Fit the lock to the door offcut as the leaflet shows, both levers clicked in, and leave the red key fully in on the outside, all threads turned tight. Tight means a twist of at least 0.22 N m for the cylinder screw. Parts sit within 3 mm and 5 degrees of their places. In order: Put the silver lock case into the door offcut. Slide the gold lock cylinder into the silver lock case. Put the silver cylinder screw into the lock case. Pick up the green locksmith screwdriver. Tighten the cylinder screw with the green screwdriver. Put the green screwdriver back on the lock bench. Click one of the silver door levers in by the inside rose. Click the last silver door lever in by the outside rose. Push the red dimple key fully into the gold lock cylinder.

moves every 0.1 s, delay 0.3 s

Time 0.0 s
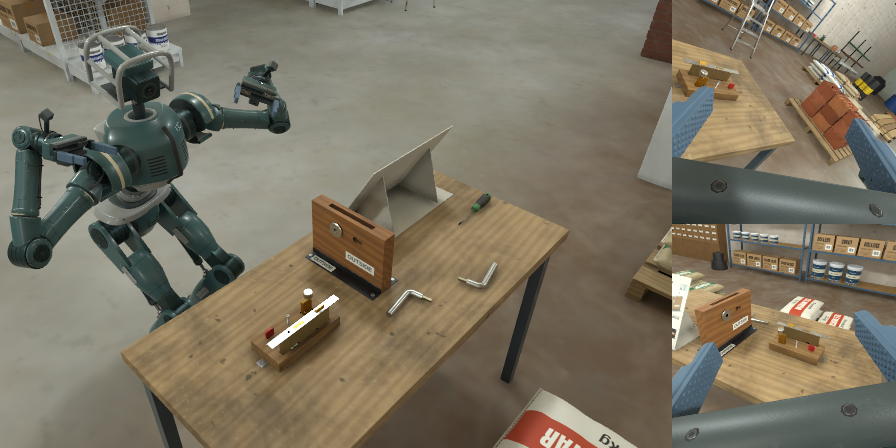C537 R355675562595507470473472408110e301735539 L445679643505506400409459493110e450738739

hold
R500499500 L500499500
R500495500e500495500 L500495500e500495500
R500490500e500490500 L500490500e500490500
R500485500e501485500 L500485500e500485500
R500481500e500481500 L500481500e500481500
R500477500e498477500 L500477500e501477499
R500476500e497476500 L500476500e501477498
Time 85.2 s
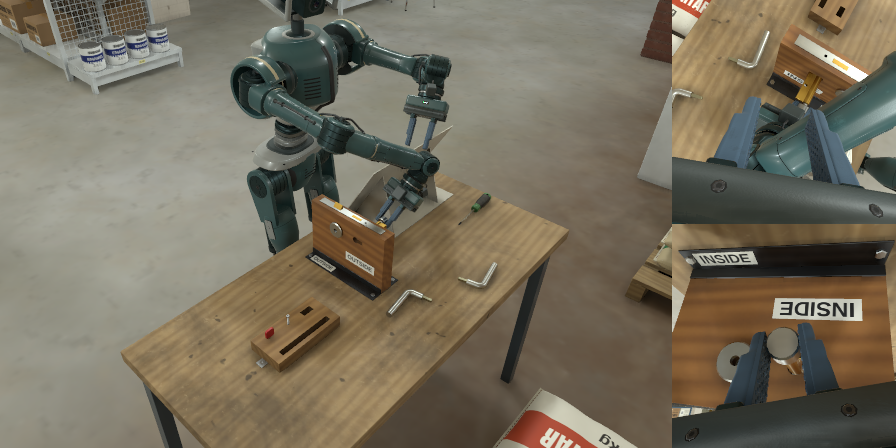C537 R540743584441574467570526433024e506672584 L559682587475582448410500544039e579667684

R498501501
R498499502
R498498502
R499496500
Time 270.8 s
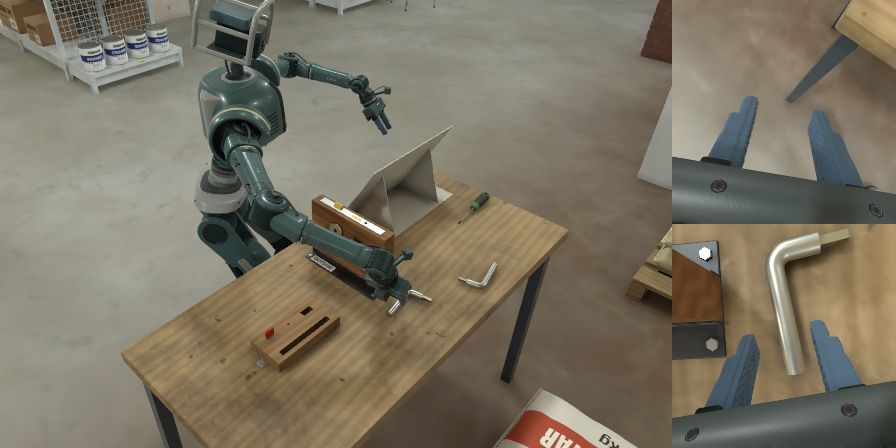C537 R548770531526589537582500443044e467697533 L558760757553582478461500408043e457703790

R502506503
R501503501
hold
R500500500
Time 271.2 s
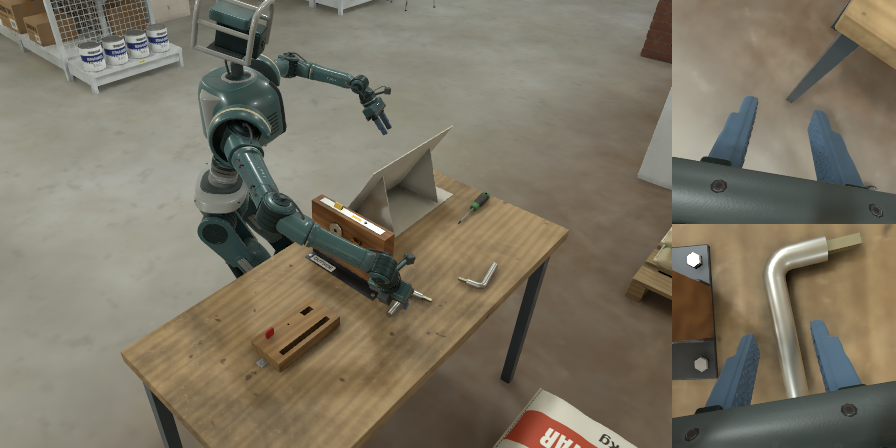C537 R550775533526589537582500443044e469699534 L558760757553581478461500408043e457703790

hold
R500499499
R497491496
R495482493e492488495
R493476489
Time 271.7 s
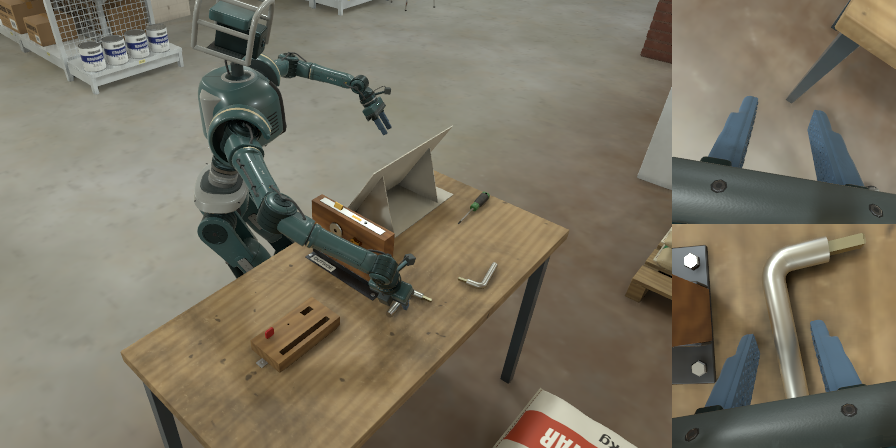C537 R550776534526589537582500443044e469699534 L558760757553581478461500408043e457703790

R493475488
R495481488
R499488491500501500500
R500495495
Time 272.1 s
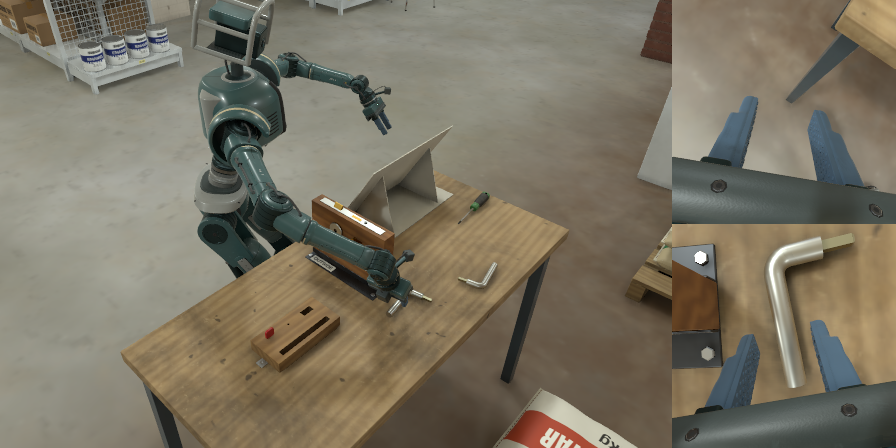C537 R548768530526589537582500443044e465695532 L558760757553581478461500408043e457703790

hold
hold
R500512504
R501525508
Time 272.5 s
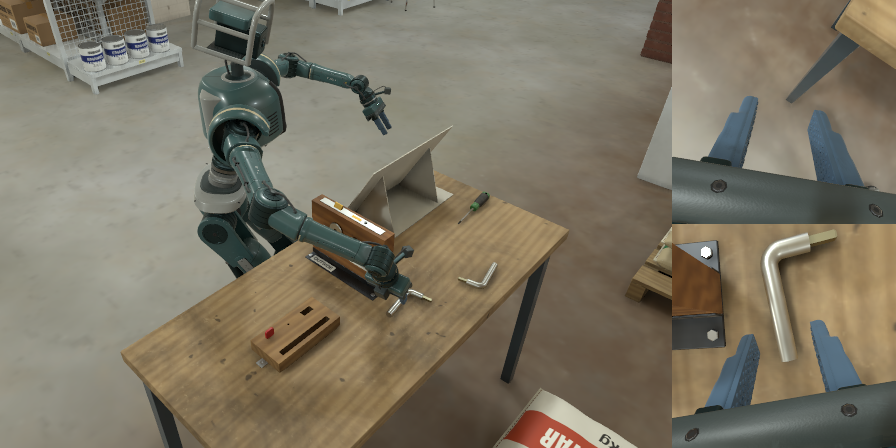C537 R547763527526589537582500442044e464694531 L558760757553581478461500408043e457703790

R502531510499499500500
R503530509
R504524508
R504517506
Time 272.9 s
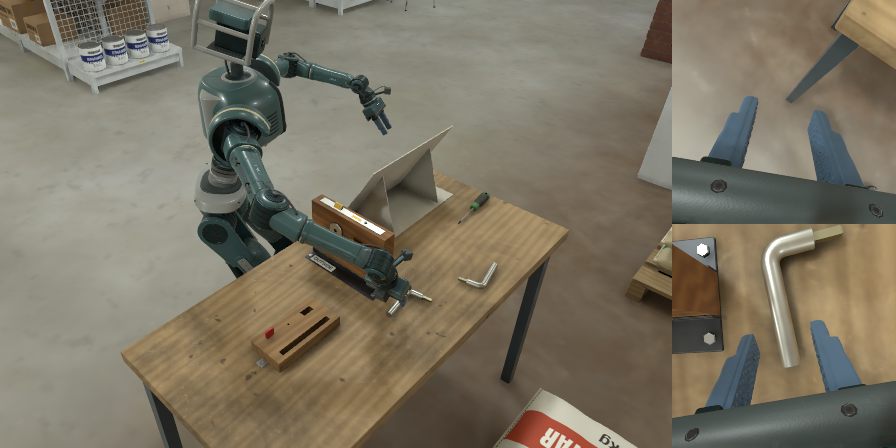C537 R547770529526589537582500442044e466697533 L558760757553582478461500408043e457703790

R504514506500500500500
R504517506
hold
R504517507
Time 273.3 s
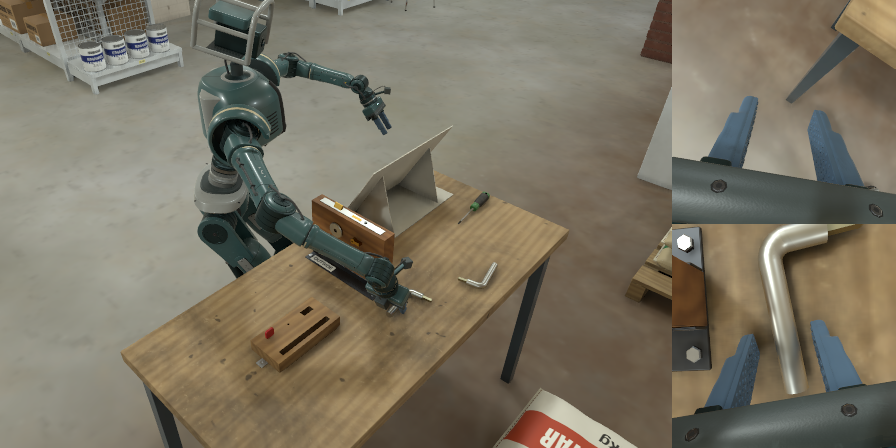C537 R548777531526589536582499442044e469699534 L558759757554581477461500408043e457703790

hold
hold
R499497498
R494479491500500500500
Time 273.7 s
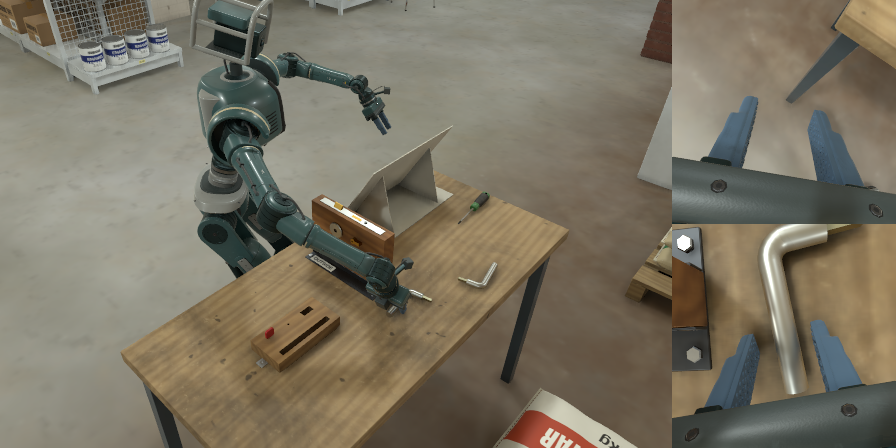C537 R548777531525589537582501442044e470700534 L558760757554581477461500408043e457703790

R494469488
R495474493499500498500
R498488497
R500496498
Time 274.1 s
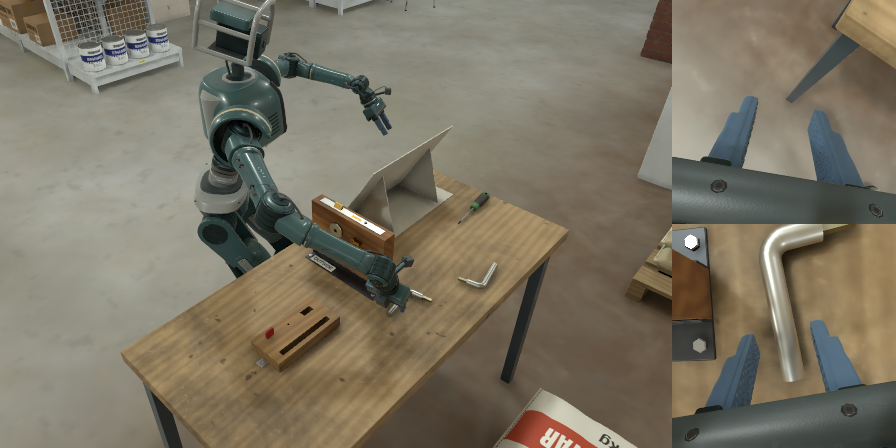C537 R546770529525590537582501443044e466696532 L558760757553582478461500408043e457704790

hold
hold
R502511503
R504522506
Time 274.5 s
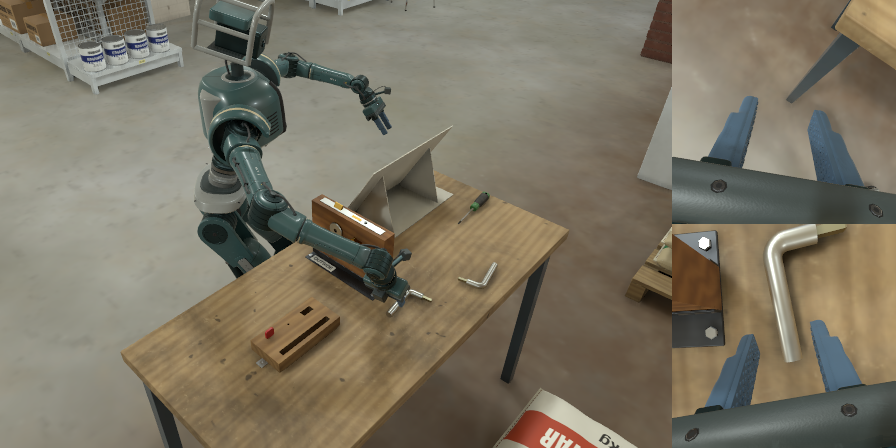C537 R546766528526590536582500443044e464695531 L558760757553581478461500408043e457703790

R505527508
R505526508
R505520507
R504515505
